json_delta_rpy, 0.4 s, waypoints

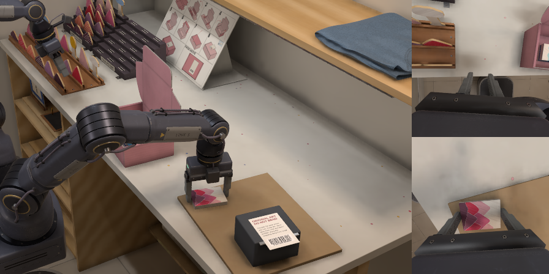R 490 -362 26, 3 10 -99, 96 -29 0, 92. L 365 330 131, 30 -14 -94, -6 -99 12, 34. Base. Camera -262 -1525 1043, 46 72 -52, 85 -53 2

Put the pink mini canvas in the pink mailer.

{"right": {"position": {"x": 0.1, "y": -0.3, "z": 4.3}, "grip": 0.79}, "left": {"position": {"x": 0.2, "y": 0.0, "z": -0.1}}}
